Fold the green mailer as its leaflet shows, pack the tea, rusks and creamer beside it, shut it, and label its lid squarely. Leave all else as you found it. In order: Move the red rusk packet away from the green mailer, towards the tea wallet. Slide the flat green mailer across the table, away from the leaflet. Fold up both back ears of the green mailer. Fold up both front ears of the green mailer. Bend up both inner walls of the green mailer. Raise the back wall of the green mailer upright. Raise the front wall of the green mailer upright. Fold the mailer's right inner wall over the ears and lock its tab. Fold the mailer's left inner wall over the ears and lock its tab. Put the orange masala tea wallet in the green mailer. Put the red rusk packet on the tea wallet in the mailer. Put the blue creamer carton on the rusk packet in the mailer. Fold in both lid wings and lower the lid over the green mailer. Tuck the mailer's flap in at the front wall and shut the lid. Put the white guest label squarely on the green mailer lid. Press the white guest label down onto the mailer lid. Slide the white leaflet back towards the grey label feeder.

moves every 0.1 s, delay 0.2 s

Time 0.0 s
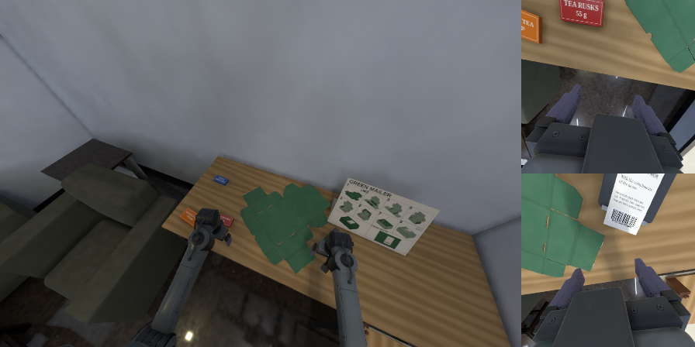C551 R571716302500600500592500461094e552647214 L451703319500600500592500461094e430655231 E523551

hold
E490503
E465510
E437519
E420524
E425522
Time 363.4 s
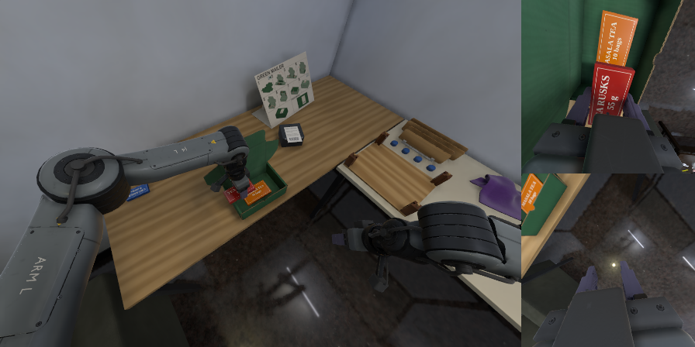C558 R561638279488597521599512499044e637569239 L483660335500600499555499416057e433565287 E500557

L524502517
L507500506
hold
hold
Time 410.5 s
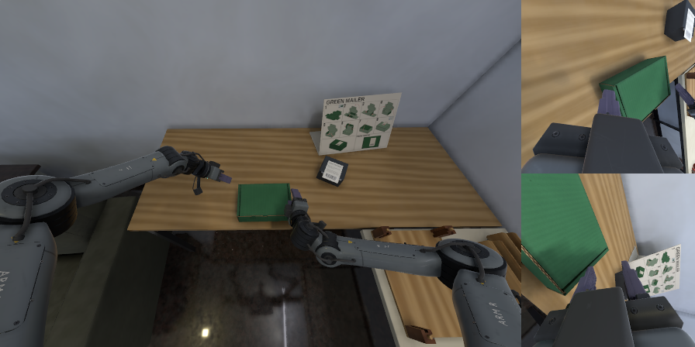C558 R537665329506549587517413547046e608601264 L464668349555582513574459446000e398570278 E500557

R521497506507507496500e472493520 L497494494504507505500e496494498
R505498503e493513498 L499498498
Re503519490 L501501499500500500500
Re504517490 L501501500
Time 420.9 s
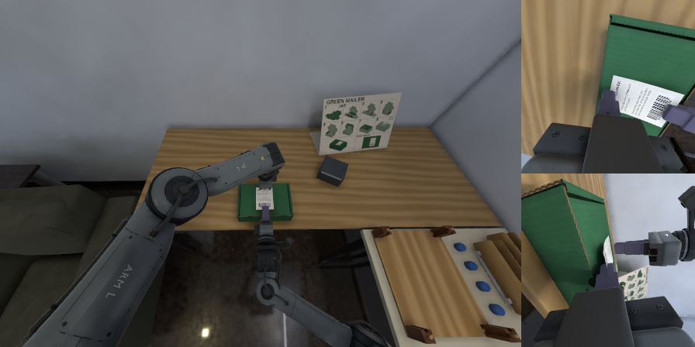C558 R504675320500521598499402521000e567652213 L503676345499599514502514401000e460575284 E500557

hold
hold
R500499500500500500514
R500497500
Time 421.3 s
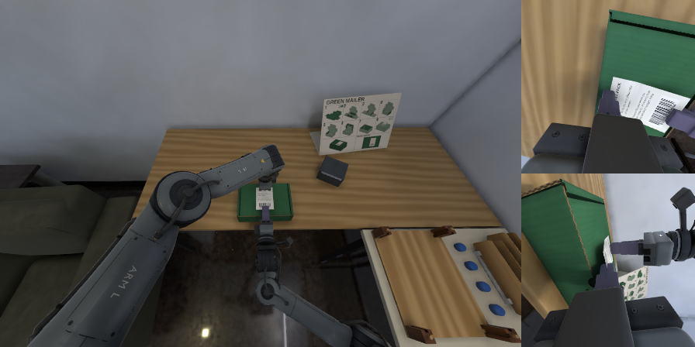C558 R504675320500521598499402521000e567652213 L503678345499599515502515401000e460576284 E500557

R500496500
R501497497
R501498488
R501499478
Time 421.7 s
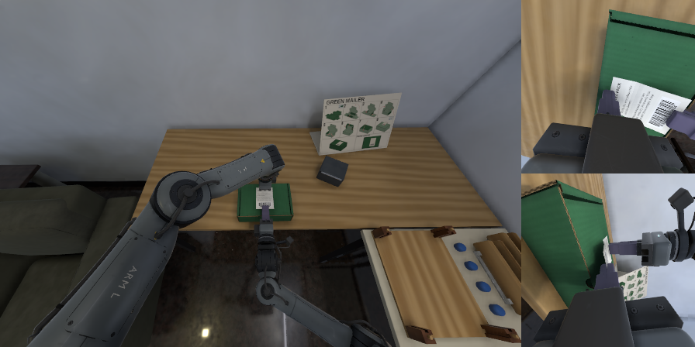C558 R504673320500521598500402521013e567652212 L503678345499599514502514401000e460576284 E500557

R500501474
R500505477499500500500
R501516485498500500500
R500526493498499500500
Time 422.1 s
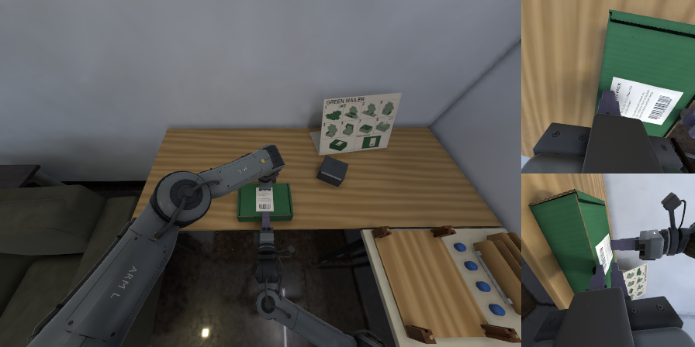C558 R504674310500522598500402522014e569652206 L503677345499599515502515401000e460576284 E500557

R499524501498499500500e499499504
R500517507 L500502498
R500508506 L501502490
L501503480
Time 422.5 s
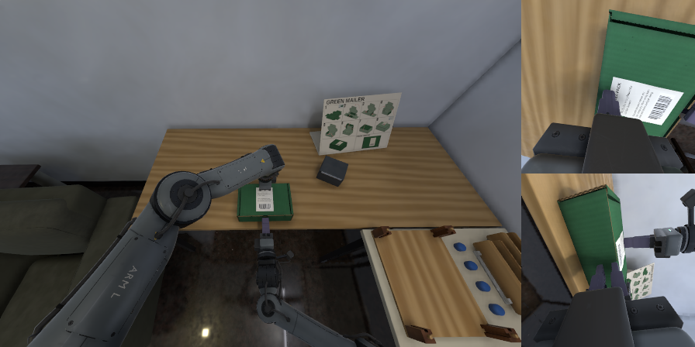C558 R504684309499524597499403524014e568653206 L503678345499599515502515401000e460577284 E500557

R500501499 L501503474
L500503473
L500503473
L500503475
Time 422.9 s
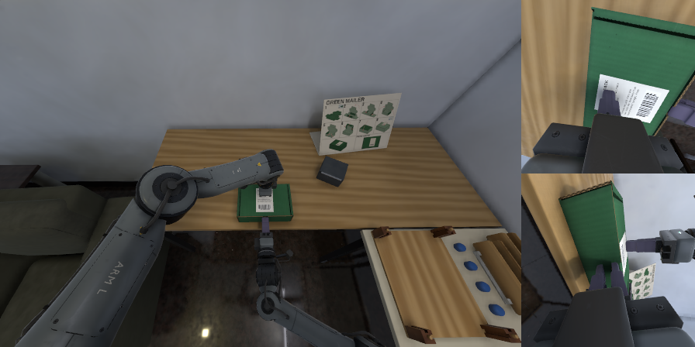C558 R504685310499524597499403524014e568653207 L504678336499599515502515401000e452574286 E500557

L500503474498500500500
L500503474
L501503474
L501502475
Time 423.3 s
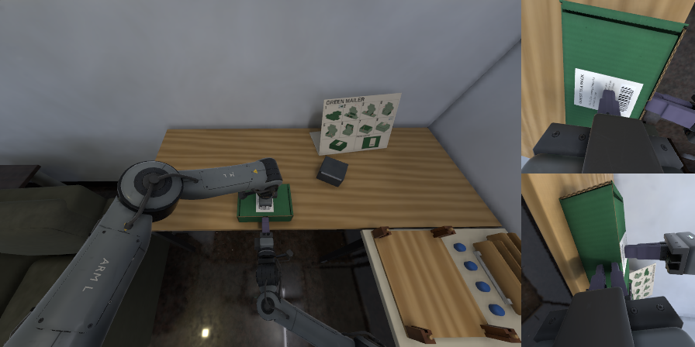C558 R504685310499524597499403524014e568653206 L503678326500599515502515401000e447572287 E500557

L500495483
L500488493
L500489500
L500496501
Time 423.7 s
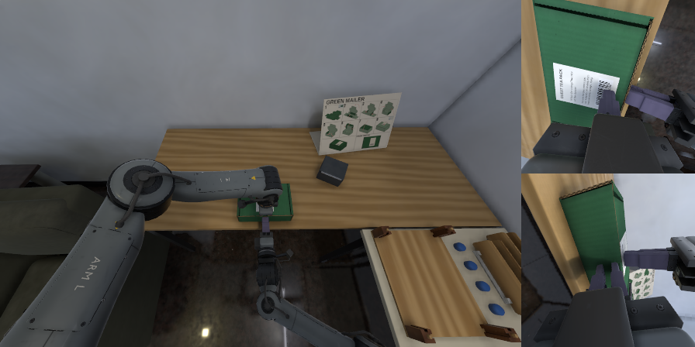C558 R504685310499524597499403524014e568652207 L504676319500599514502514401000e444571287 E500557

hold
hold
R503493488500500500504 L496483502500499499510
R507487476500500500510 L491468504499497497516
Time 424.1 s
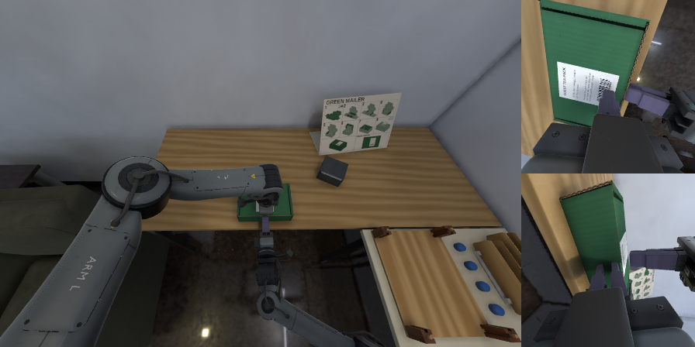C558 R504685310499524597499403524014e568653207 L504675319500599514502514401000e444570287 E500557

R512485475 L482470503499495495500
R518484481500500500513 L474479501499493493524
R523484486 L467486500499490490500
R527483490500500500505 L463491500498489488508
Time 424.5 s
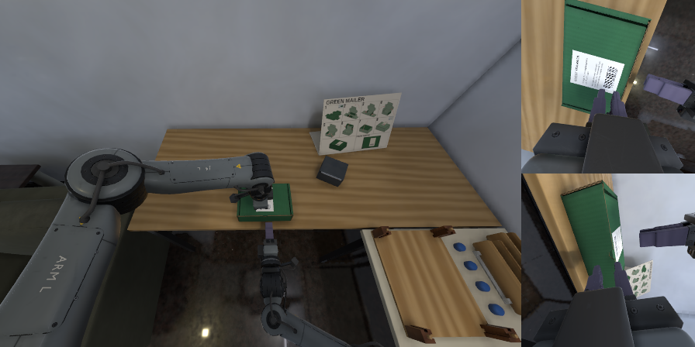C558 R510678300498525597499403525030e576652200 L496663320506599513510513401024e429564287 E500557

R529483491 L461493499498489488500e441499484
R530483492500500500505e532490495 L461493499498488488508e443500479
R531483492 L461493499498488488500
R531483492 L460493499498489488500
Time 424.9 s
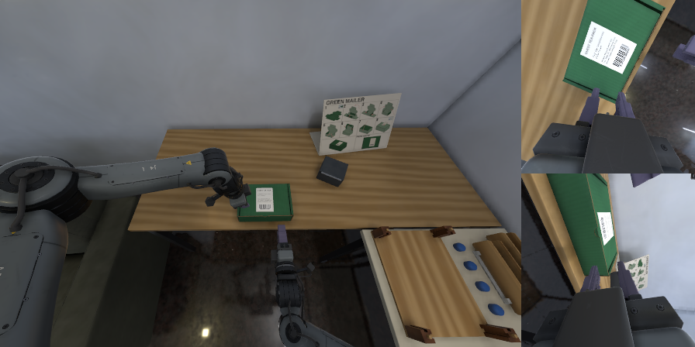C558 R522671296498525597499403525040e590648197 L479659320522597514530507405040e403564280 E500557

R530482491 L461492500499488488500
R528484492 L463494500499489489500
R517490496 L478496499499494494500
R505497499 L493498500
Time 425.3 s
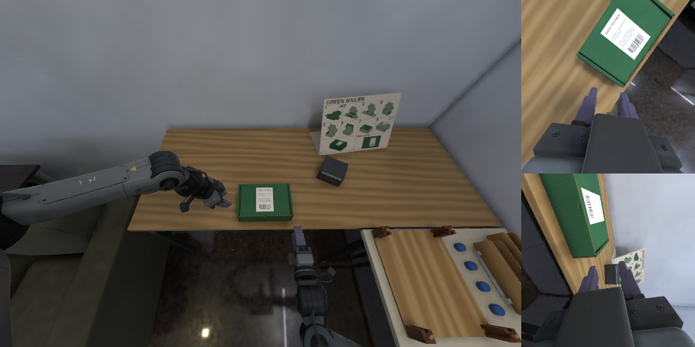C558 R536662292498525597499403525040e603641193 L462656320536592517547498412040e381567266 E500557

L500500502500500500500
hold
hold
hold
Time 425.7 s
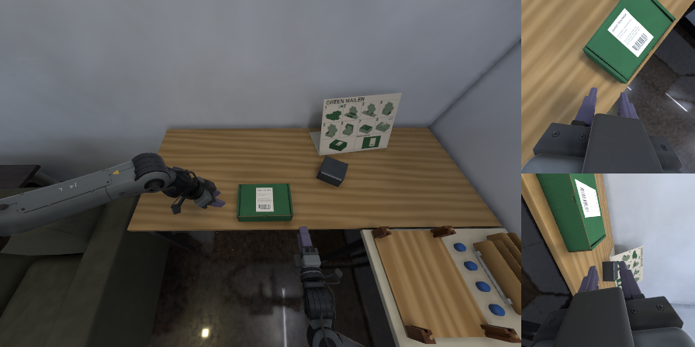C558 R537662292498525597499403525040e604640193 L460655320537591517548497412040e379567264 E500557

R518495507500497494504 L500495499501504497500
R535489514499493487506 L501491498503508494500
R543485517498492484500 L503490498504509493500
R542486516498492484508 L502490497503510493500e489498491
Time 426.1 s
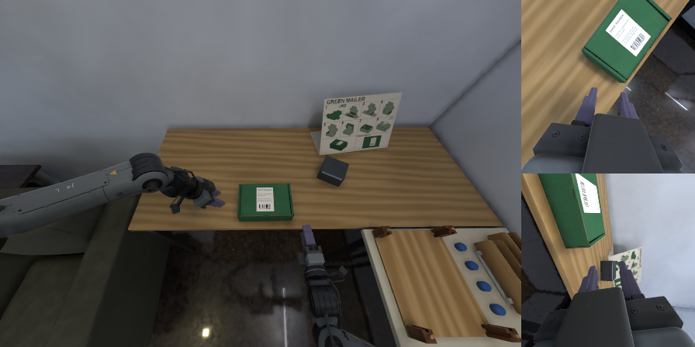C558 R544659295496526597489404525040e614634196 L460653320542589516542497409040e377567262 E500557

R540488515498492485500 L499490497503510493500e492497490
R540489514498492485500 L500490498503509493500
R541490513497492484500 L501490497503509493500
R541491511497492484504 L501490497503510493500
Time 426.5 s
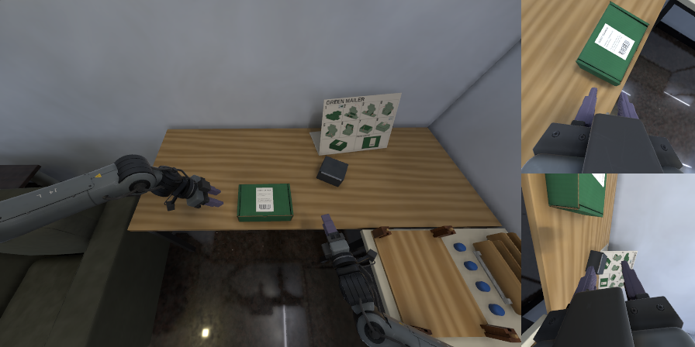C558 R563654301491530595463411525048e633611202 L460649318554583513528497404040e373567258 E500557

R540493510498492485500 L500491497503510493500
R540495509498492485500 L500490497503509493500
R541497508498492485500 L500490497504509493500
R541499506498492485504 L500490497504510493500
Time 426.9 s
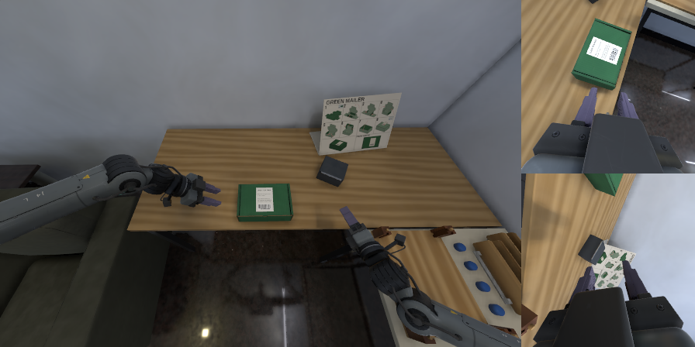C558 R581650306487537592439424522052e643585205 L461644317564576509513500401040e370567255 E500557

R541500504498492484500 L500490497503510493500
R541500504498492484500 L500489497503509493500
R541500504498492485500 L500489496503509493500
R541501504498492485504 L499490496503509493500
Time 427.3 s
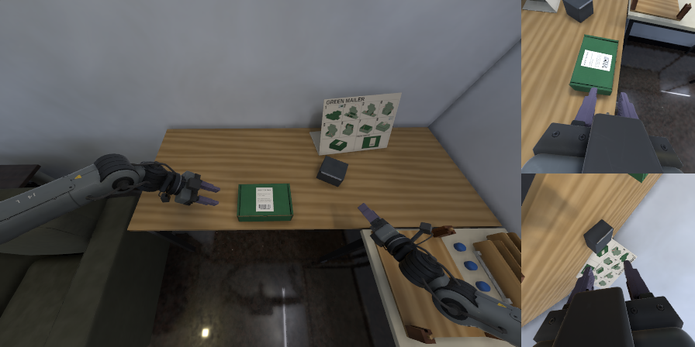C558 R600650308486543589421441515056e645566206 L461640315573569502499505400040e369568253 E500557

R541501504498492484500 L500490497503509493500
R541501504498492484500 L500490497503510493500
R542501504498493485500 L500490496503510493500
R539501504498493486500 L500490496503509494500
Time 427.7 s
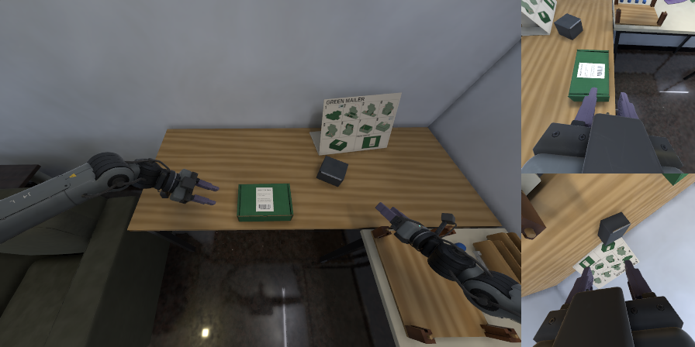C558 R618651310485549586407462506060e644557206 L460635314579561494485511402040e368568252 E500557

R523500502498496491500 L500494498502505496500
R507500501499499497500
hold
hold
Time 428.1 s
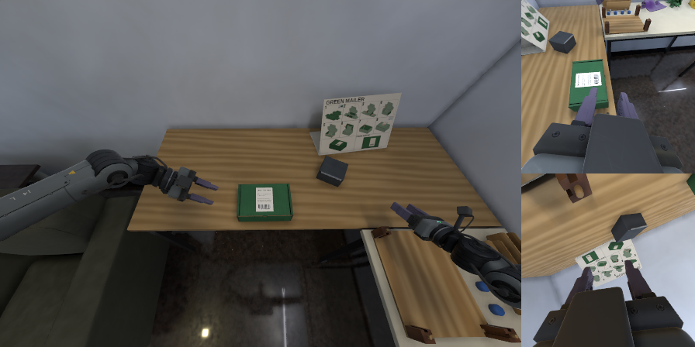C558 R629651311487553584403476500060e644554207 L460632313582556490478515404040e368568253 E500557

hold
hold
B500498501
B499492504
R501499500 B498484510
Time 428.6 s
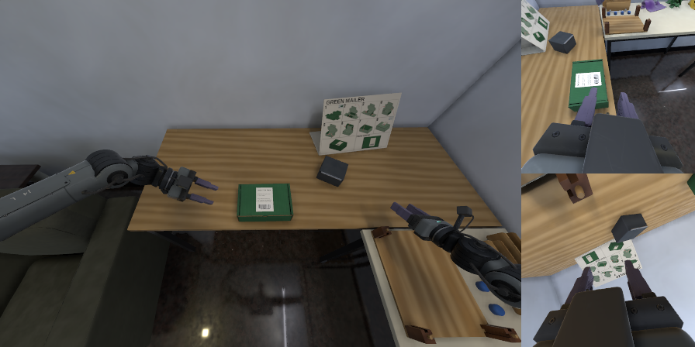C558 R629651311487553584403475500060e644554207 L460632313582556490478515404040e369568253 E500557

B497475515
B496466520
B496458524
B495451528
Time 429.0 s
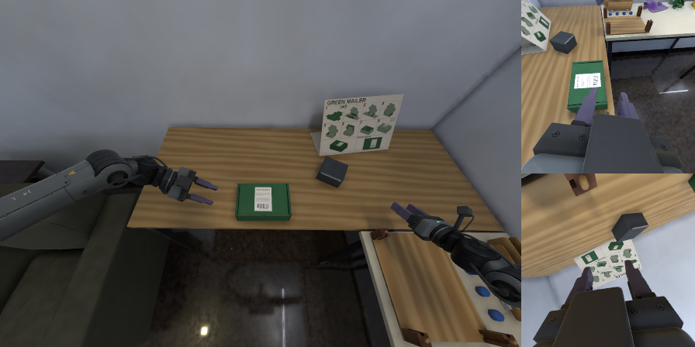C558 R629651311487553584403475500060e646554208 L460632313582556490478515404040e370568251 E500557

B495446531
B495441534
B494437536
B494435538
